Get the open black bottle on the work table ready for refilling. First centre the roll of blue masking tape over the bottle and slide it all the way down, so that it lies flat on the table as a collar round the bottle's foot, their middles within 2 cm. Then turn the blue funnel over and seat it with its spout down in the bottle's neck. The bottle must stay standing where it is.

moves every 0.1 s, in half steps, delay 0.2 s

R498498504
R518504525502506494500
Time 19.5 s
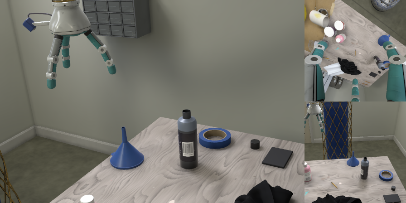C522 R454567477500600500554500584142t500418647i571541647m429541647e392505496

R548514557508514486500
R577524586512522477500
R591528600514526471500
R593530605515528469500
R591532604517528470500
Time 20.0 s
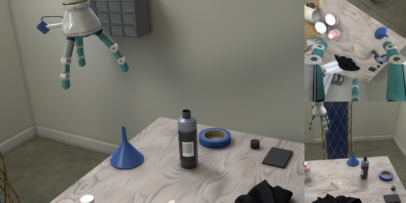C522 R465571489511599505562489578142t500418647i571541647m429541647e394512499

R593528605517528468500
R595530606517528468500
R596530604517530468500
R595530606515528469500
R595530606516528467500
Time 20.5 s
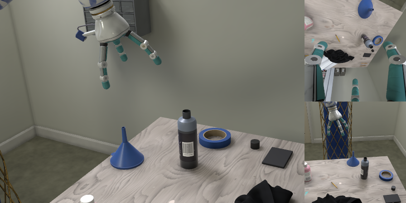C522 R486578510534593512572466561142t500418647i571541647m429541647e399528509

R594532608516528467500
R593532605516530467500
R595532606517528468500e515524564
R595532606516528467500
R593532605516528467500
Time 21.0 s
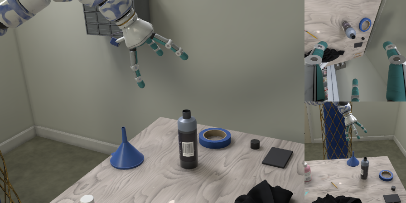C522 R508585533556582513573444540142t500418647i571541647m429541647e403539523

R593532605516530467500
R594532608516530467500
R591530604515528469500e544518594
R583530597514526471500e549530596
R576526588513524473500
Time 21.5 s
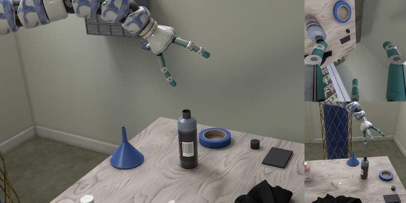C522 R529591554574567507565426518142t500418647i571541647m429541647e411541541

R565524574509520478500
R555518566508516480500
R548512557508514482500
R540510549506512485500
R524506531e517532533
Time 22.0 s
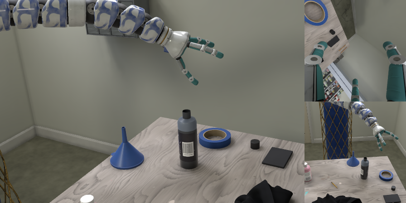C522 R544596570585553501553415503142t500418647i571541647m429541647e420544558

R510502513e507520514
Re503506503
R499500502501502498500
R499498502
hold
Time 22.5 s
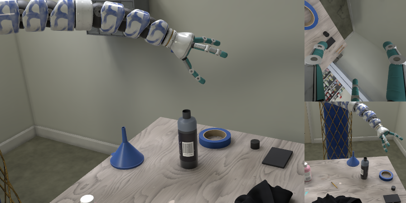C522 R547597573586550499550414499142t500418647i571541647m429541647e422548562

hold
R497500503
R497508503
R497522501e505514504
R497538501e504530502
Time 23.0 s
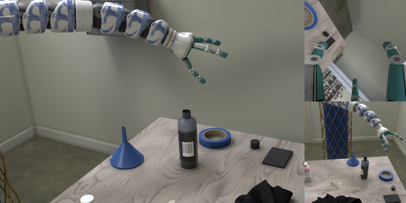C522 R547597573587550498550413499142t500418647i571541647m429541647e422549562

R499552502e504548502
R499562502e502564501
R499568502e503570499
R497558501e502560501
R497552503e500554500
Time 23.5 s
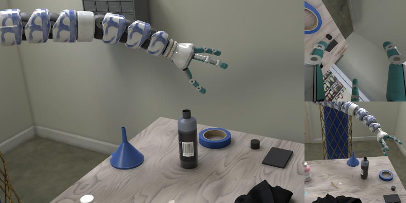C522 R548609573587550498550413499142t500418647i571541647m429541647e422560563

R497548501e502552501
R499554502e502556501
R499554502e504558502
R498554504e502556501
R497552501e502556501
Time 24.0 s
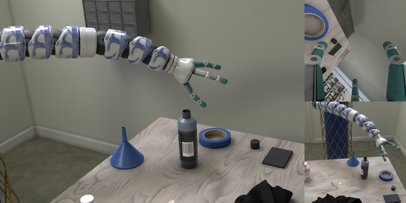C522 R548621573587550498550413499142t500418647i571541647m429541647e422572563

R497554501e501556498
R497552501e502552501
R499542502e502544501
R499528502e501530498
Re504514502
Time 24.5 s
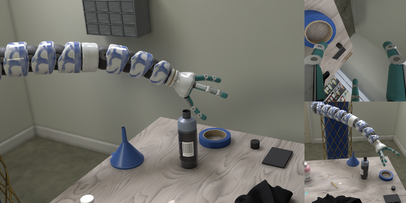C522 R547633573587550498550413499142t500418647i571541647m429541647e422583563

hold
hold
hold
hold
hold
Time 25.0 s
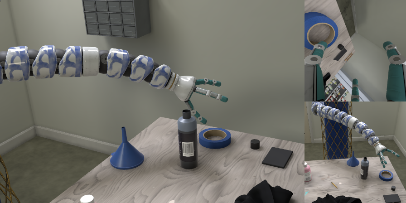C522 R548634573587550498550413499142t500418647i571541647m429541647e422585563

R511516500
R525534497
R534554497
R532562496
R520564498498500499500e520576515
R508558497497500501500e507578509
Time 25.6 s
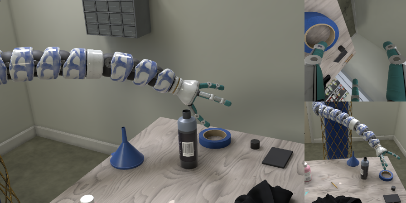C522 R552641573587550499550413499142t500418647i571541647m429541647e427589565

R492544499500500506500
R475528503499500513500
R460514503500500522500
R445510501499500528500
R436510502501500535500e494450493
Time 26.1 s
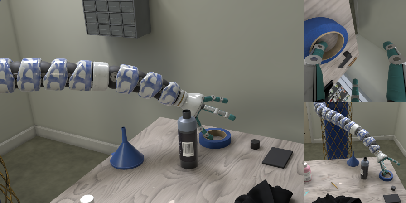C522 R552651572584554498554416500142t500418647i571541647m429541647e428595566

R430512502499500539500
R428514507500500541500
R422516507500500541500
R420518506501500544500
R418520505501500544500
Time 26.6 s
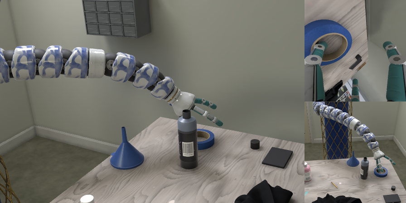C522 R538655573568573498573432500142t500418647i571541647m429541647e426584564

R422516507501500544500
R423512507500500541500
R437492506501502535500
R456460508501504524500
R458442509502510522500
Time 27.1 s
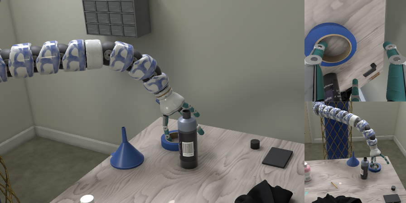C522 R521659573543590499590457499142t500418647i571541647m429541647e426580564

R439444512505518526500
R416464515504526532500e493482506
R403482514505530535500
R411496516504528532500
R436500508503522525500
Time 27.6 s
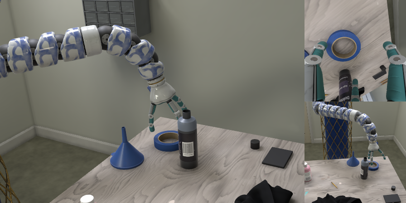C522 R507650575525597497596475487142t500418647i571541647m429541647e424574565

R458504509501514518500
R472504506502508512500
R481502505501506509500
R483502504
R488500504500504504500
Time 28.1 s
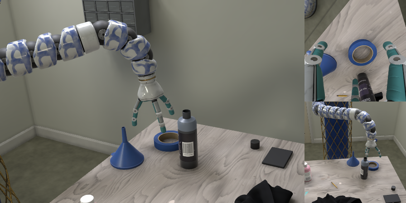C522 R495651577511599497596489475142t500418647i571541647m429541647e423574565

R492500503
hold
hold
hold
hold
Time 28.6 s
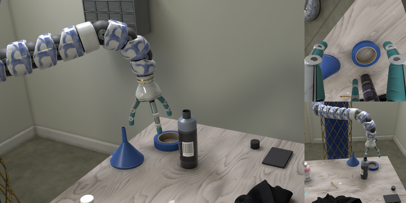C522 R494651577508600497596491472142t500418647i571541647m429541647e423574565

hold
R497498503
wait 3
R502518501
R504538500
R504558500
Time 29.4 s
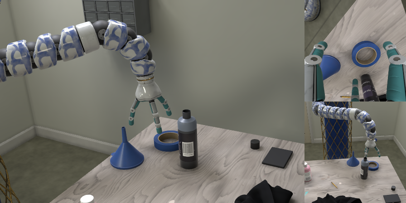C522 R494651577508600497596491472142t500418647i571541647m429541647e423575565

R503564499
R503556499
R502544501501498498500
R501526503
R497516501
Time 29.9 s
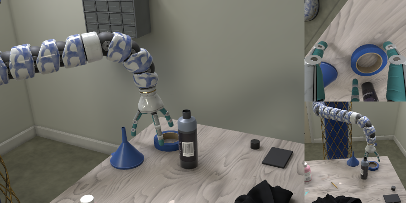C522 R495664577508600497596492473142t500418647i571541647m429541647e425581566

hold
hold
R500498500
hold
hold
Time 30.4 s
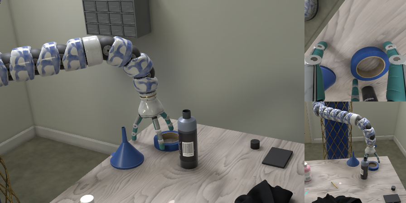C522 R495666577508600498596491473142t500418647i571541647m429541647e425582566

R499502502500502500500t500506500i495497500m505497500
R498504499t500512500i490494500m510494500
Rt500511500i490494500m510494500
Rt500509499i491495499m509495499
Rt500506500i491495500m509495500
Rt500505500i495497500m505497500
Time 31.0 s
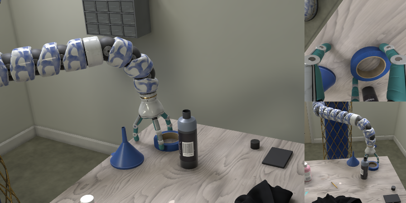C522 R495667577508600498596491472124t500430647i561535647m439535647e425583566

Rt500506500i501502500m499502500
Rt500507500
Rt500507500i501502500m499502500
Rt500507500
Rt500506500
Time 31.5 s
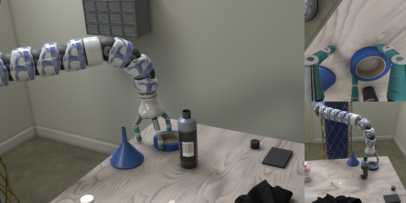C522 R495667577508600498596491472116t500440647i560534646m440534646e425583566

hold
Rt500503500
hold
Rt500502500
Rt500496500i499500500m501500500
Ri491495501m509495501
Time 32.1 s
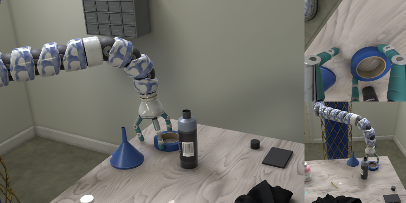C522 R495667577508600498596491472111t500448647i560534646m440534646e425583566

Rt500505500i480489502m520489502
Rt500517499i469482500m531483500
Rt500518498i468483498m532483498
hold
Ri468490498m532490498
Rt500500501
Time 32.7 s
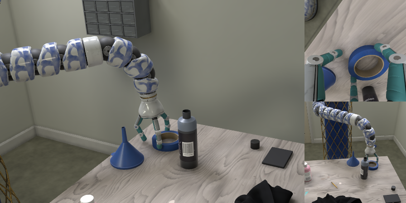C522 R495667577508600498596491472091t500461645i557523647m443523647e425583565

hold
hold
hold
Rt500501499
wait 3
Rt500499500
hold
hold
R499478502t500497501i472496499m528496499
R497454501m528495499
R497420497t500500501i469494498m531494498
R493396491501498498500t500502499m531493498
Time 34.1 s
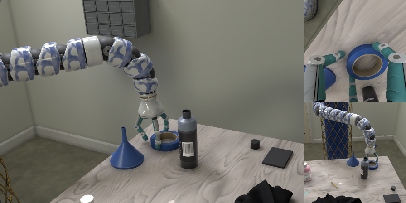C522 R495665577508600498596491472091t500461646i557521647m443521647e425581565

R488382478500494496500
R481380466500490494500
R478380454499488493500
R482378449499486491500
R486384440497484490500
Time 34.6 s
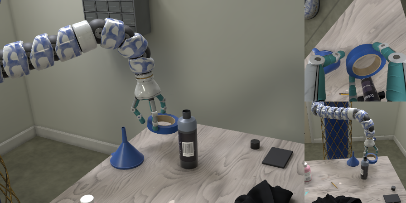C522 R493643572512599498596488476089t500463645i557521647m443521647e419571558

R497386434499482487500
R508396423499480487500
R523402417500478485500
R541422411498478484500
R555444408498478484500
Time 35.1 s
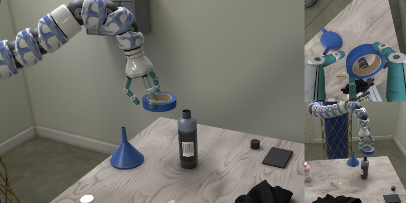C522 R492618558521598499597479489089t500463645i557521647m443520647e414562546

R567470411498478484500
R569492420497482486500
R555504445498486488500
R533510466499492493500e515508485
R518508482499496493500e510528491
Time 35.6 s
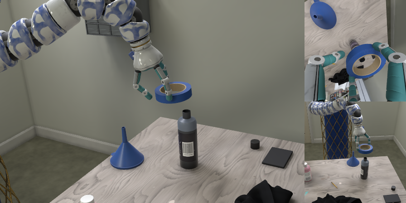C522 R505610539531595502595469504089t500463645i557521647m443520647e418553536

R511512489e508532497
R509510493499498497500e507524499
R506506496
hold
hold
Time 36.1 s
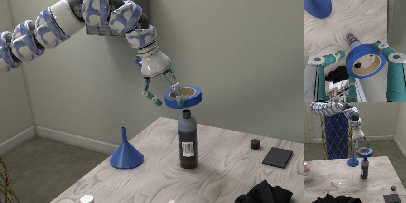C522 R509612535534594503594466507089t500463645i557521647m443520647e420558536

hold
R499498502
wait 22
R501516503500500496500
R504534502501500492500
R506554502500500489500
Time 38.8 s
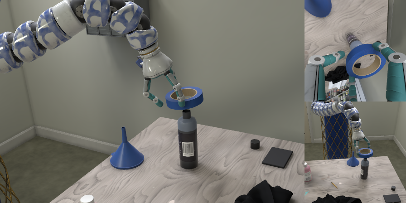C522 R510612535534594503594466508089t500463645i557521647m443520647e420558536

R505562504499498491500
R503574503500500494500
R500586504
R499596502
R499602502
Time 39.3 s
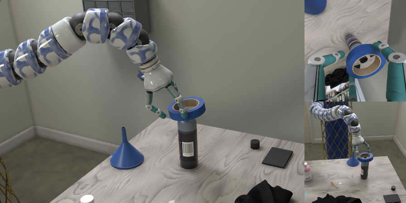C522 R511625535539592503592461508089t500463645i557521647m443520647e418575535

R499600502
R499596502
R498596504
R498592504
R499578502
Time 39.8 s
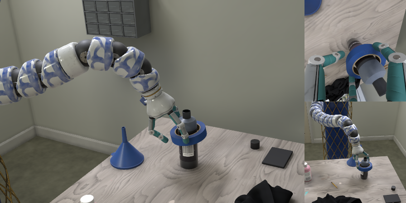C522 R511647534539592503592461507089t500463645i557521647m443520647e417590535

R497564501
R497548501
R497536501
R497524501
R497516503
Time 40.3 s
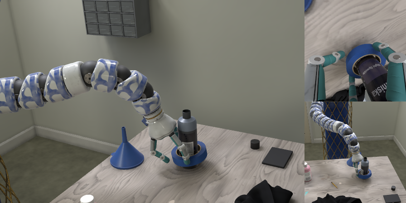C522 R511663535539592503592461507089t500463645i557521647m443520647e417598536

hold
hold
hold
hold
hold
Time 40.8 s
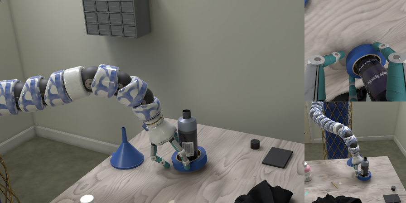C522 R511666535539592503592461507089t500463645i557521647m443520647e417600536

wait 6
R497494501499500502500t500499501i471492499m529493499
R496488500498500506500t500494502i477495500m523496500
R493484501499500508500t500476502i494506501m506506501
R490484503499500508500t500464501i511517500m489517500
R488480502500500506500t500469500i513518499m487518499
R484478502t500475497i513516497m487516497
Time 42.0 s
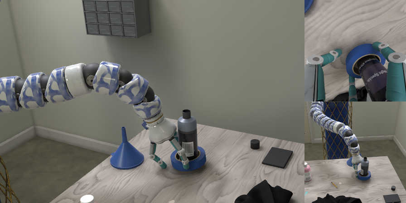C522 R510664534536593503593464508107t500445648i559526648m441526648e418596536

R478470500499498497500t500482496i504507498m496507498
R468458500501500492500t500496499i498501500m502501500e456518491
R458452498501500487500t500502501i496498501m504498501e441532497
R455450499503502482500t500506502e432538502
R455452499503504482500e433538516
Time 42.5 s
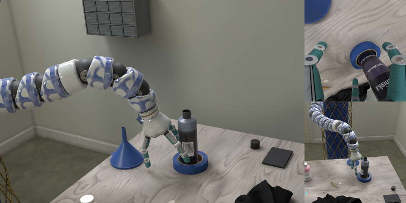C522 R505657534538593503592462508141t500420646i567539646m433539646e412598535

R460460499505506483500t500505500i496497500m504497500
R467468497505506487500
R475476498505504487500i496498500m504498500
R480474501505504489500t500502500i498499500m502499500e478524532
R480478502505504489500t500503500e485536552
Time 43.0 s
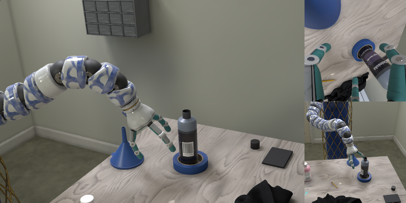C522 R497649533549587504587451503128t500427647i562536647m438536647e399605540

R478480500505504489500t500504501i493496501m507496501e491538559
R474488500504506491500t500501500i499500500m501500500e488534560
R475488498502506490500t500505501i492495501m508496501e489526554
R476486501502506490500t500499499i503501499m497501499e490520550
R476482501503504488500t500503499i498498499m502498499e489518547
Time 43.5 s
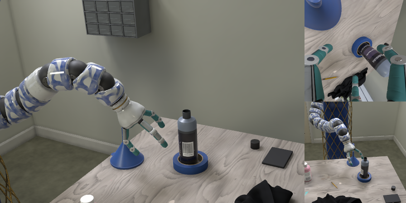C522 R492645532556583506583444498119t500431647i558534647m442534647e396612551

R468480504504506484500t500503499i498499499m502499499e483520562
R459480505508510482500t500505500e478528575
R454478507509512478500i496498501m504498501
R452478506510512476500t500509501i488493501m512493501
R449478509509514473500t500508500i496498500m504497500
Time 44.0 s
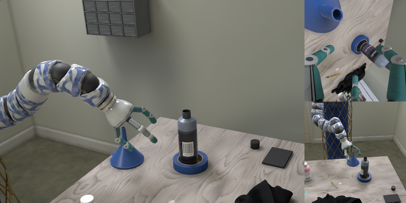C522 R485640533566575506575434491110t500436647i554531647m446532647e392616565

R445482514510516470500t500502500i497498500m503498500
R440486521511516468500t500500499i500500499m500500499
R437488526513518464500t500507500i496498500m504498500
R432496533516520461500t500510500
R429502540518522456500t500506500i494497500m506497500e417570596
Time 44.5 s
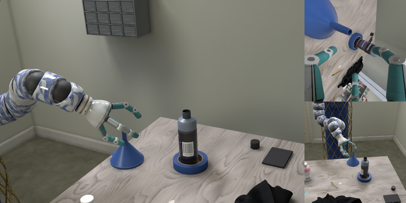C522 R474636535582557504556420478095t500443646i547527647m453527647e381622583

R432510544516522457500t500509500i490494500m510494500e409588590
R440514547515520459500t500502500i498498500m502499500e405598580
R449520550513518462500t500509499i490494498m510494498e401600572
R455524553513518462500t500508500i493496500m507496500e401604563
R458530554513518464500t500503499i495497499m505497499e393612555
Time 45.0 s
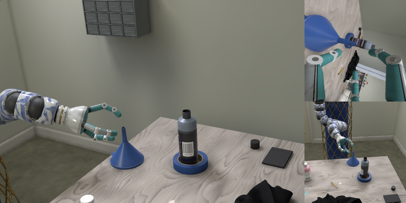C522 R460638543595530496526412461075t500454646i539522647m461523647e363639601

R461534558513516464500t500511498i486492497m514492497e391618544
R472536553511514468500t500504500i496498500m504498500e403610531
R487538542510510476500i497499501m503498501e429584520
R499530528507508483500i502502502m497501502
R504522517504504491500t500505499i493496498m507496498
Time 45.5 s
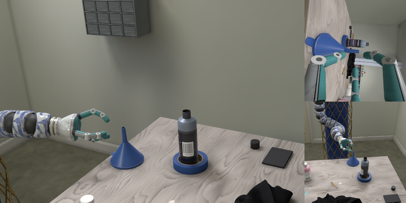C522 R453645553599507487500412452051t500465646i528516646m472517646e342661610

R503510510502502494500t500503500i500499500m501500500
Rt500505499i494496498m507496498
Rt500500501i503502501m497502501
Rt500499501
hold
